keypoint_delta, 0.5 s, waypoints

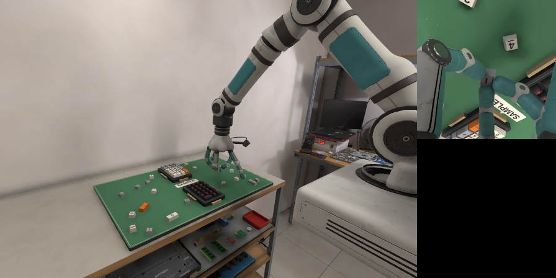R 62 355 801, 1 100 0, -85 0 -52, 14, tips 0 -15 133, 102 -34 138, 9 12 133, -9 12 133, -102 -34 138. Base. Camera 415, 1 27 96, 100 -4 0

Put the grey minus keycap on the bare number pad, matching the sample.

R449507435474500504524500500t500502498i500500500m499498499r501498499l500500500 B500500500
